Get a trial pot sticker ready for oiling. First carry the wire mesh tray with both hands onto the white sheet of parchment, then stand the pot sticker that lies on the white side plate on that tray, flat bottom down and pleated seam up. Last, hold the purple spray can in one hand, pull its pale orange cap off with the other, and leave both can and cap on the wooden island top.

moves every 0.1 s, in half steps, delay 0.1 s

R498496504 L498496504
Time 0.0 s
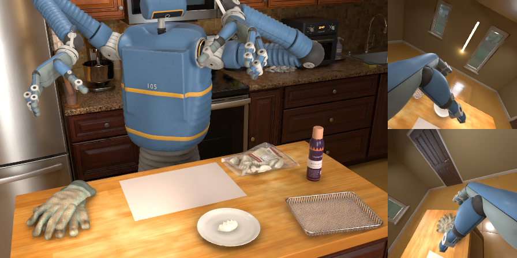C522 R371611598546554429412517456153t526483696i537667699m507668700r478668694e315524741 L523573564449556434421501562154t526517696i537333699m507332700r478331694e619590663

Li499500500m500503500
Li496500500m500531498r500517502
R498498504 Li493500499m501569477r500566490
Li492500499m503584440r502592454
Li494499499m503558434r504575417
Lm502523455r504533429
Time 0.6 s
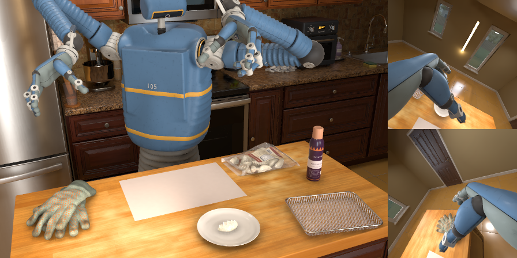C522 R371611598546554429412517456153t526483696i537667699m507668700r478668694e315523741 L523573564449556434421501562122t526517696i530333698m508407671r478403678e619590663

Li499500500
Lm501502490r500500490
Lm501500493
Ri499500500m500497500
Ri496500500m500469498r500484502 Lm500500499
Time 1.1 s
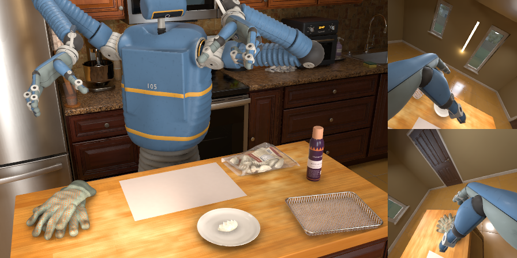C522 R371611598546554429412517456153t526483696i537667699m507668700r478668694e315523741 L523573564449556434421501562111t527518696i527333697m511430620r482436607e619589663

Ri493500499m501431477r500434490
Ri492500499m503416440r502407454
Ri494501499m503442434r504424417
Rm502477455r503468429
Ri499500500
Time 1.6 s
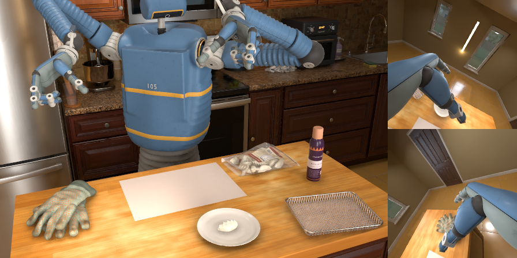C522 R371611598546554429412517456113t526483696i528667697m510575643r480569644e315523741 L523573564449556434421501562111t526518696i527333697m511430620r481436607e619590663

Rm501498490r500500490
Rt500501500i500499500m501500493 Lt500499500i500501500
R507500505499498502500t500509502i500491503 L501502498t500491502i500509503
R518506508498496505500t500514502i500486502m500500499 L505512489503498499500t500486502i500513502
R541518511494490513500t500513501i500483501 L514528473505494498500t500487501i500517501
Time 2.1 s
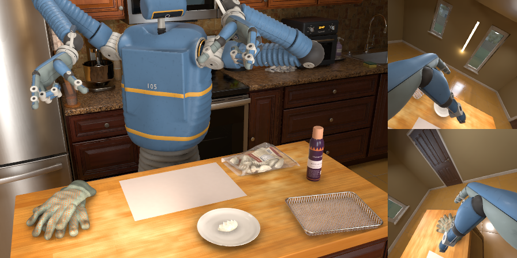C522 R372611598546554430412517456103t526487697i527662699m511570620r481564607e315523740 L523573563449556434421501562103t526513697i527338699m511430620r481436607e619590663

R562528514491484520500i500489499 L521544457508492497500t500492500
R578538517488478527500i499489500 L526556446511488496500i499511499
R586540518486474531500t500500498i499486500 L528564440512486497500i499513500
R588542519485472535500t500504498i500486500 L528564440513484495500t500496498i500514500
R585540520485472535500t500510500i500488500 L528564445513484495500t500489500i500514501
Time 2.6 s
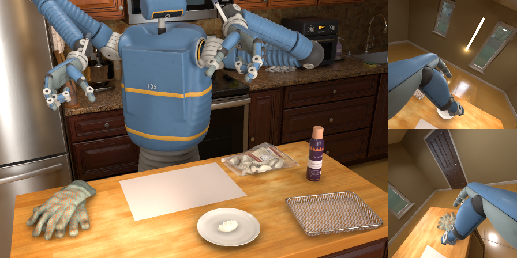C522 R385618600545558432417499444079t527498698i526637700m511570620r481564607e320525730 L528584553455561435417499556080t527501698i526362699m511430620r481436607e617589661

R582538518487472536500t500512500i500487500 L527562448513484495500t500488500i500513500
R579536519487472536500t500512500i500488500 L529560454513484495500t500488500i500512500
R575534518487470536500t500511500i501488500 L527560457513484495500t500489500i501512500
R573534517487470536500t500511500i501488500 L528558460514484493500t500489500i501512500
R569534517486470533500t500511500i500496500 L528558462514484493500t500489500i500505500
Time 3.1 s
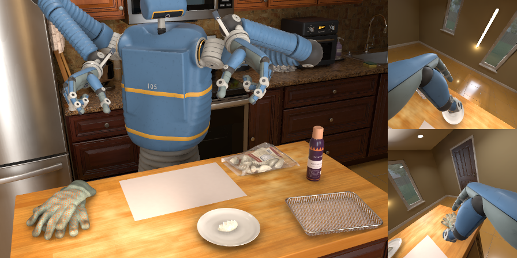C522 R402626603542563434433472431051t527517698i527617700m511570620r481564607e329526717 L534598542464569438412497547051t527483698i527383700m511430620r481436607e614587656

R569534517487472534500t500511500i500496500e543518440 L527556464514484493500t500489500i500504500
R567532516485472535500t500511500i500497500e547518442 L525554467513484495500t500489500
R567530516487472536500t500512500 L526556470513484495500t500488500
R567530516487470536500t500503500i500497500 L527554473513484495500t500497500i500504500
R567530516487470536500t500508499i501491499m500500497r500501497 L529556473514484493500t500492498i501510498m500500496r500499497
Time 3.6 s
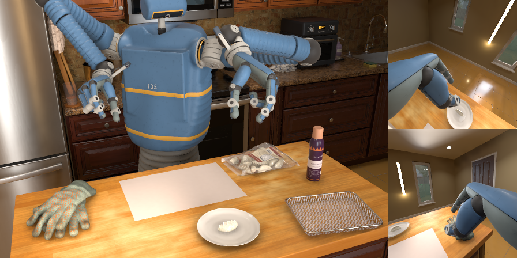C522 R414633605538566436455453424032t527533698i528612700m511570620r481564607e337528708 L540610535472576441408496538032t527467698i527388700m511430620r481436607e611584652

R565528515487470536500t500504500i500498500m500500499r500501500 L528554475514486493500t500496499i500503499m499500500r500499500
R563530515487472536500t501512498i501493498m500500497r500500497 L529552478514486493500t501490499i501506499m500500497r500500497
R563530516487472536500t500501500i499505500m500500502r500500502 L530554480513486495500t500500501i499494501m500500502r500501502
R564530517485472535500i499505501 L530554482513484495500t500499500i500501500m500500501r500501500
R564528517485472535500 L531556483513484495500t499503501i499495501m500500503r500500502
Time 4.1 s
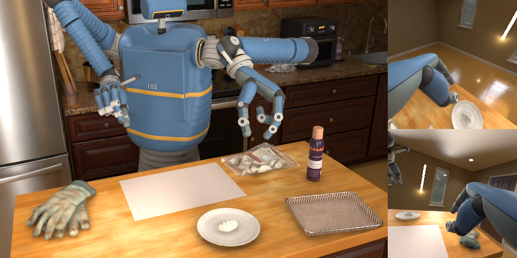C522 R427640608533570437486438423019t527543697i528605699m511570617r481565605e350528699 L547622530481583447404496528020t527458697i528394699m511430617r481435604e607582647

R565530515487472536500 L531556485515484496500e469500465
R565530515487472536500 L532556488514484493500
R565530515487472536500 L533556490514486493500
R564530517487472536500 L534558493514486493500
R564528517487472536500 L533558495513486495500
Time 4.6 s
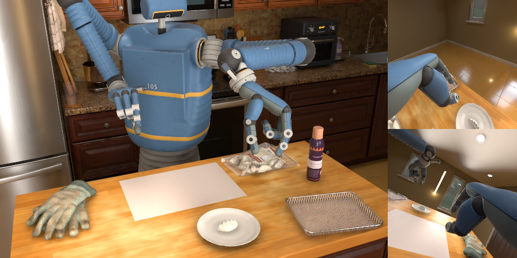C522 R441647610528572436518431430025t527539698i528611700m511570620r481565607e366528693 L554635526490589455401497517025t526461698i528390700m511430620r481435606e602582642

R566530518487472536500e563510480 L534560497513484495500
R568532519487472536500e543520477 L534562497513484495500
R569534517487472536500e525530474 L534562497514484493500
R569534517487472536500e508536473 L534564497514486493500
R571532518487470536500e497540472 L534566497514486493500
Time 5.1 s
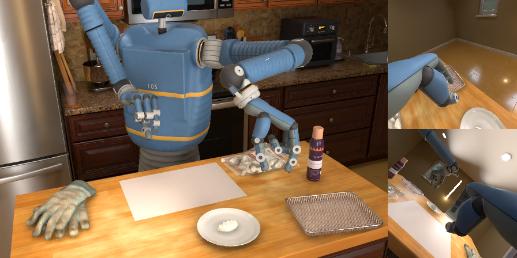C522 R456655613521572434552434445025t527539698i528611700m511570620r481565607e379531688 L562650525498593464400500505025t526461698i528390700m511430620r481435606e596582636

R574534521487470536500e489546469 L536568498513486495500
R576534520485470535500e492548468 L538572497513486495500
R578536521487470536500e497552466 L536574498513486495500
R583540521487470536500e504554465 L536580498513486495500
R586540522487470534500e511556465 L534586497513486495500
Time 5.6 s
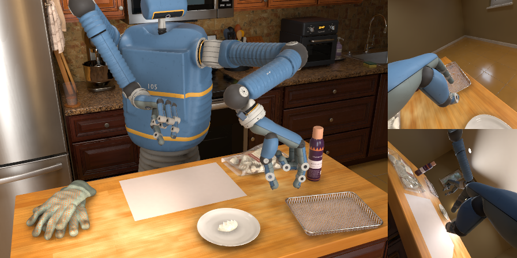C522 R469662615515570430575446462025t527539698i528611700m511570620r481565607e379537684 L569664524504596474400503496025t526461698i528390700m511430620r481435606e592584632

R586542522488472532500e515560465 L529590498513486495500
R584540522487474529500e515562465 L527590499513486495500
R574532519490478524500e508562466 L518576499509490495500
R558526517493482516500e498560471 L509558500506492496500
R536514513496488509500e488548477 L504536502
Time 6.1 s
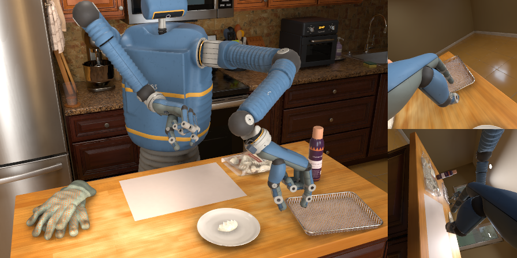C522 R486671618511567427591464481025t527539698i528611700m511570620r481565607e384546678 L576683523509598484401507486025t526461698i528390700m511430620r481435606e583589625

R518506508e485536485 L500514504501498498500
hold
R501496503
hold
hold
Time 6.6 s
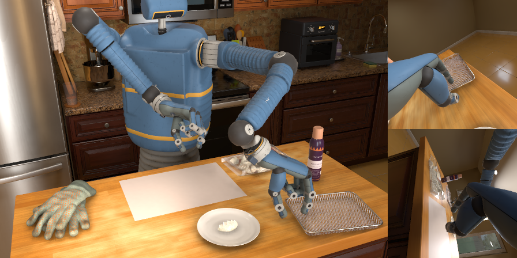C522 R491673619512566426594468487025t527539698i528611700m511570620r481565607e383551676 L577688523511598486402509485025t526461698i528390700m511430620r481435606e581591623

hold
L498496504
R498496505 L498494505
R497494507 L498492505
hold
L499492506
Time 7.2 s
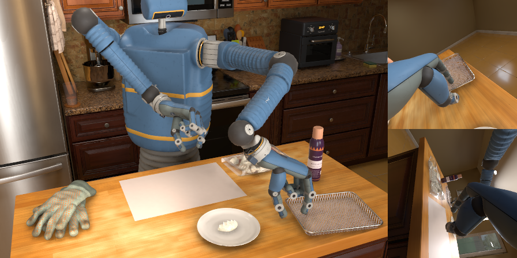C522 R491673620513567426594467487025t527539698i528611700m511570620r481565607e382552676 L577688523511598486402509485025t526461698i528390700m511430620r481435606e581591623

hold
hold
hold
L499496502t500497500i500502500
L499498502t500494500i500505500
L502502501t500494500i500505500
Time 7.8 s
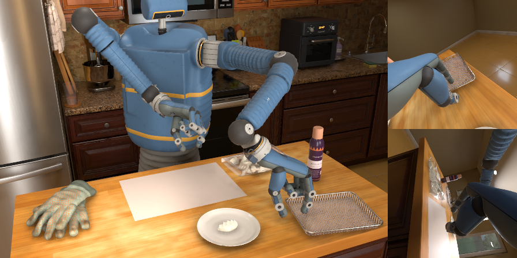C522 R491673620513567426594467487025t527539698i528611700m511570620r481565607e382551676 L577688524511598486402509485023t526459698i528391700m511430620r481435606e581591623

L501504503t500495500i500506500
L501506503t500496500i501506500
L501506503t500496500i501506500
L499504502t500496500i501506500
L499502502t499496500i500506500
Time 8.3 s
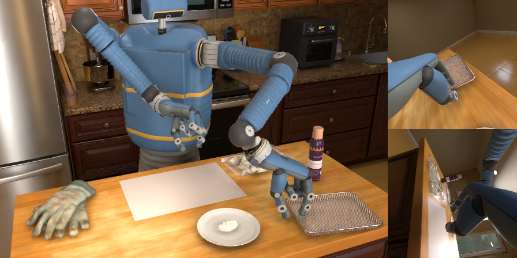C522 R491673620513567426594467487025t527539698i528611700m511570620r481565607e382551676 L577690523511598486402509485011t527451698i529400700m511430620r481435606e580592623

L498502504t499496500i500506500
L498502504t500495500i501506500
L498502504t500495500i501506500
L498500504t500495500i501506500
L498500504t500495500i500506500
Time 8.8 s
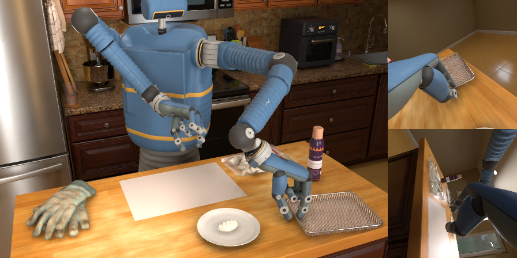C522 R491673620513567426594467487025t527539698i528611700m511570620r481565607e382551676 L577691523511598486402509485000t526445698i530408700m511430620r481435606e580592623

Lt500495500i500500499
Lt500498500
Lt501491497i502511497m500500498r500500498
Lt502483494i504522494m500501495r500500495
Lt502476491i505528490m500501495
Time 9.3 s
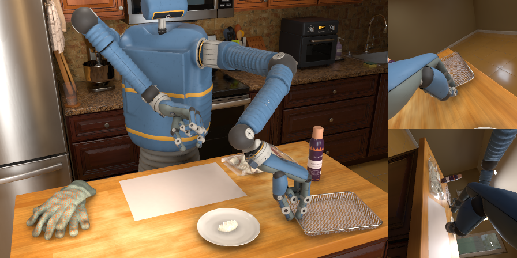C522 R491673620513567426594467487025t527539698i528611700m511570620r481565607e382551676 L577692523511598486402509485000t527440698i530411700m511430620r481435606e580592622

Lm500501495r500500495
Lt502474491m500500495r500500495
Lm500500495r500499495
Li502525490m500500495r500499496
Lm500500495r500499496
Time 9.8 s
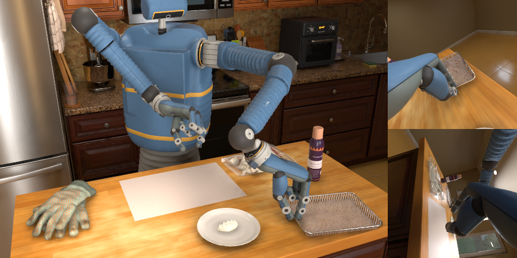C522 R491673620513567426594467487025t527539698i528611700m511570620r481565607e382551676 L577692523511598486402509484000t528440698i533415700m511431611r481435597e580592622

Lm500500495r500499496
hold
Lm500499497r500498497
hold
Lm500498498r500498498
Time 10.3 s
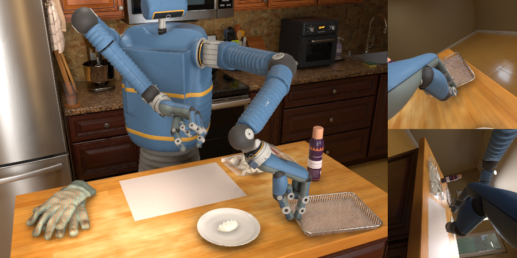C522 R491673620513567426594467487025t527539698i528611700m511570620r481565607e382551676 L577692523511598486402509484000t527440698i530415700m511430603r481432591e580592622

L496496509
L492494518m500498498
L486492533500504500500
L477490549500506500500
L468490563500508500500
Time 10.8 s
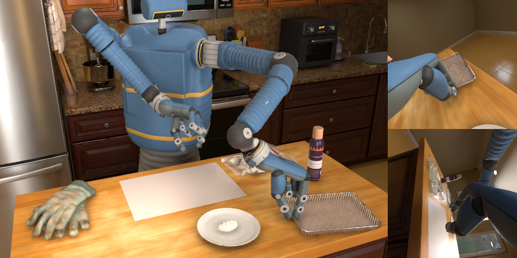C522 R491673620513567426594467487025t527539698i528611700m511570620r481565607e382551676 L575691527512598485401509486000t526440698i530415700m511428601r481431590e583591624

L458492576501510503500e533500523
L451494581503512503500e533506523
L445492581504514502500
L440492578504516502500
L435490574504518502500
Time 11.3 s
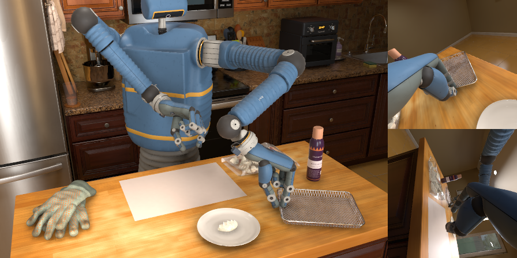C522 R491672620513566426594467487025t527539698i528611700m511570620r481565607e382551676 L567690540510598483401509494000t525440698i530415700m511428601r481431590e590591629

L432490571504518502500
L427492567504518502500t506474491
L423494560504516502500e493502495
L421496557504514502500
L417496551504510502500
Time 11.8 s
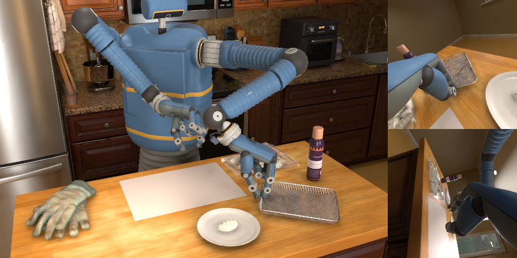C522 R491673620513567426594467487025t527539698i528611700m511570620r481565607e382552676 L551689554508598482401510507000t525440698i530415700m511428601r481431590e592590631

L412496547
L408496541504504502500
L406498535e444498458
L410498531e443500460
L417500525504502502500e441502461
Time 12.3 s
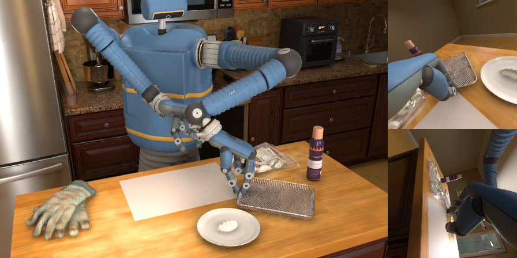C522 R491673620513567426594467487025t527539698i528611700m511570620r481565607e382551676 L535689562508598482401510511000t525440698i530415700m511428601r481431590e586589626

L428502519e449506467
L444502513e457504473
L463502510
L481504505
L491506505
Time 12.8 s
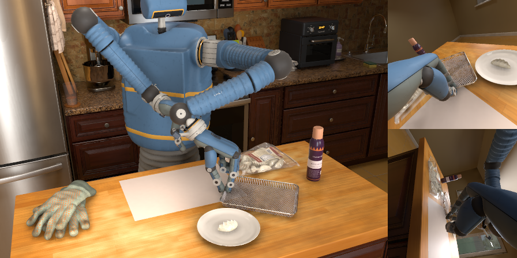C522 R491672620513566426594467487025t527539698i528611700m511570620r481565607e383551676 L523690565508598483401510511000t525440698i530415700m511428601r481431590e576589620

hold
L498498504
hold
hold
hold
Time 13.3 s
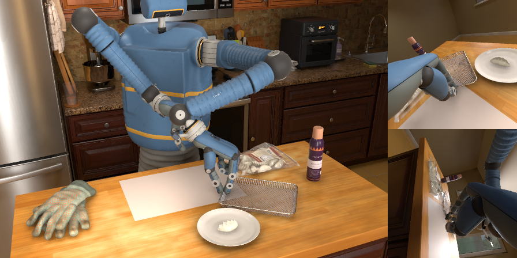C522 R491673620513567426594467487025t527539698i528611700m511570620r481565607e383551675 L523691565507598483401509511000t525440698i530415700m511428601r481431590e575589620

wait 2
Lt506475491i504523491
Lt503488496i502511496
Lt500501500i500499500
Lt500502500i500498500
Lt500502500i499497500
L499494502t500503500i499497500
Lt501508500i499490500m500502504r500502505
Lt501515500i498481500m500501507r500504510
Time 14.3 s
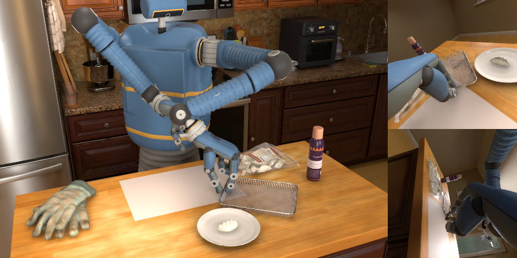C522 R491673620513567426594467487025t527539698i528611700m511570620r481565607e383551675 L523691565507598483401509512001t525446698i530409700m511428602r481432591e575589620

L498496504t501517500i498480500m500501512r500504511
Lt500510500m500501510r500501509
Lt500504500m500499506r500500506
Lm500500504r500500504
Lm500500504
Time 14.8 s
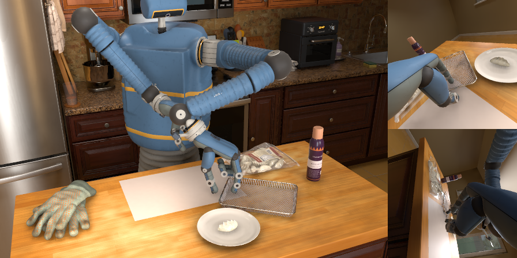C522 R491673620513567426594467487025t527539698i528611700m511570620r481565607e383551675 L523691565507598483401509512026t526461698i528389700m511429615r481435605e575589620

hold
Lm499500503r500500501
hold
L499494502m500500501
hold
L499492502
L498492504
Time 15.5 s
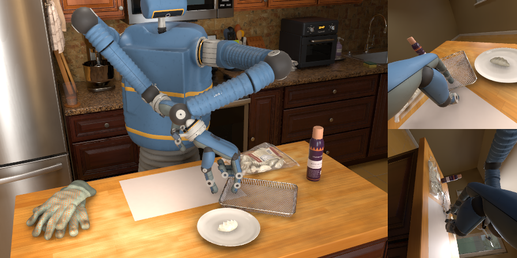C522 R491673620513567426594467487025t527539698i528611700m511570620r481565607e383551675 L523691565507598483401509512026t526461698i528389700m511430619r481435606e575589620

L498492504
R503496497e496514498 L500484504
R510498491e492522494 L502472501
R523498477e487540485 L513450495e510476511
R538498464500502500500e482560477 L531430485500502500500e522454519
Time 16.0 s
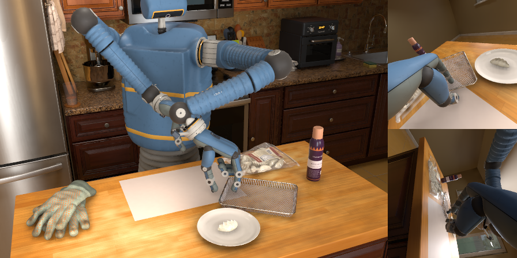C522 R492673619512566426594468486025t527539698i528611700m511570620r481565607e382552675 L523689565507598483401509512026t526461698i528389700m511430619r481435606e576589620

R548498449e490568474 L557422470499504502500
R559502440e495580472 L583430460501506503500
R563502436501502498500e511578474 L605446450501506503500
R566502433499502497500e514586473 L617462442501508503500
R565504432499504497500e514594473 L619476438500508504500
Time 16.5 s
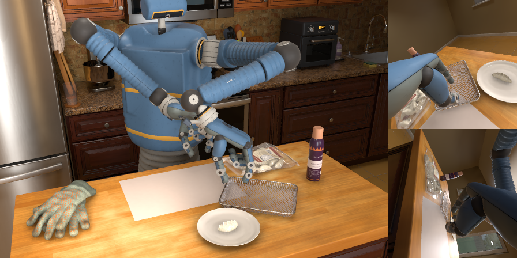C522 R501674609511567427594469485025t527539698i528611700m511570620r481565607e382563671 L534676558504599484401507515026t526461698i528389700m511430619r481435606e586582628

R562508433e516602474 L620486439498508504500
R562510433e523602477 L619494438498510504500
R562514433497502497500e526608481 L620502439497510503500
R563520436497502497500e531618483 L620514439497510503500
R560528437e532634486 L618526440497508503500
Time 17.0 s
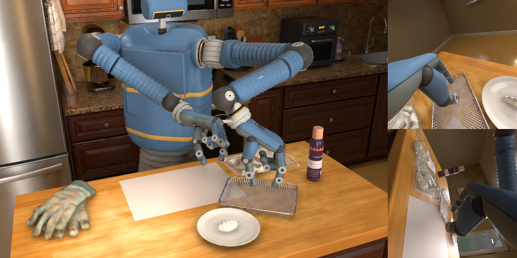C522 R515676592508567427593469482025t527539698i528611700m511570620r481565607e388583666 L561675544499599486403502522026t526461698i528389700m511430619r481435606e602587641

R553536444497502497500e534624491 L604542447495508502500
R542542455e537618496 L584556458496506500500
R528542471e526604500 L555560474496504500500
R517536486497500497500e516592503 L530552487
R506524496e507570503 L512534497
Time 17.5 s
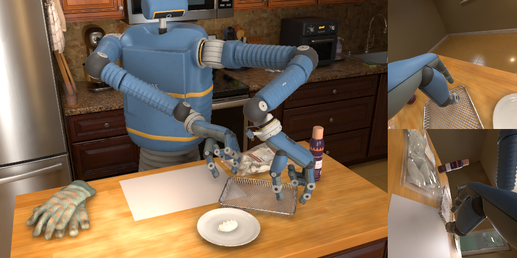C522 R525685582507567427593469480025t527539698i528611700m511570620r481565607e393602665 L579685534495599487404499527026t526461698i528389700m511430619r481435606e606591644

L502516501
L498504504496500498500
hold
R501498503
hold
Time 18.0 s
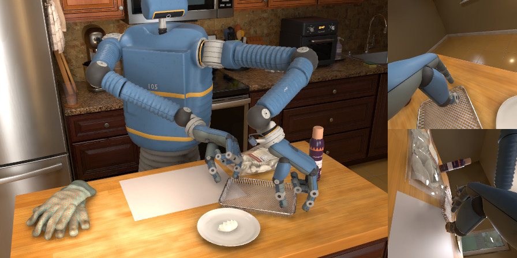C522 R526687581508567426593468481025t527539698i528611700m511570620r481565607e393607666 L580689533496599485404500527026t526461698i528389700m511430619r481435606e606591644

hold
L498496504
hold
L498496504
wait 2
R498498504t500505500i500494500 L497496503t500494500i500507500
R498502504 L497498503500502500500
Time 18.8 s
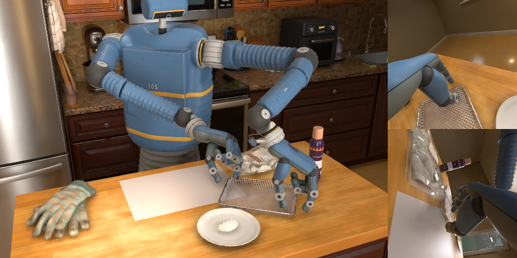C522 R526688581508567426593468481025t527539698i528611700m511570620r481565607e393607666 L580689533496599485404500527026t526461698i528389700m511430619r481435606e606591644

R498506505500502500500i501494500 L497500503t500495500i500507500
R498508504t500503500i501494500 L497502503t501495500i501507500
R498510504t500503500i501494500 L498502504t500496500i501507500
R498510504i500494500 L498502504t500496500i501507500
R498508504t499503500i500494500 L498500504t500495500i501507500
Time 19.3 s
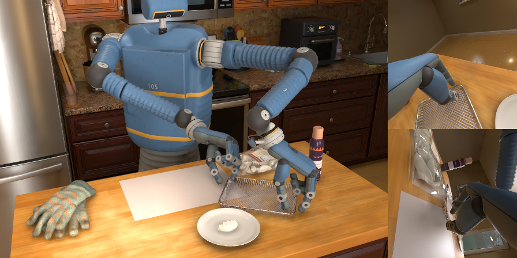C522 R526690581507567426592468480012t527546698i529600700m511570620r481565607e393609666 L579690533496599485404500528010t526452698i529402701m511430619r481435606e605592644

R498506504t500504500i501494500 L498500504t500495500i501507500
R498504504t500504500i501494500 L498500504t500495500i501507500
R498504504t500504500i501494500 L498502504t500495500i500502500
R498504504t500504500i500494500 L499502502t500495500i500500499
R498504504t501504501i500494500 L499502502t500495500
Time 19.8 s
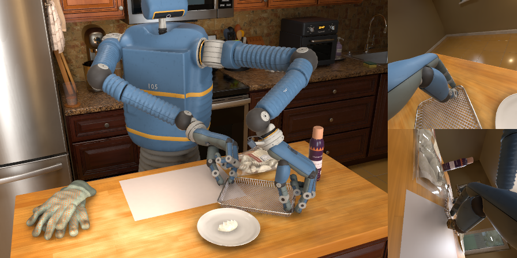C522 R525691581507567426592468480003t525551698i530591701m511570620r481565607e393610666 L579691533496599485404500528000t527445698i530410701m511430619r481435606e605592644

Rt502504501i501494500 Lt500495500
R499502502t502505500 L498500504t500495500
Rt502506500i500498499 Lt500498499i500501500
Rt502506500i500499499 Lt501493497i501507498m500500497r500500497
R498500504t502503499i501494498 Lt501487495i502513495m500501495r500500495
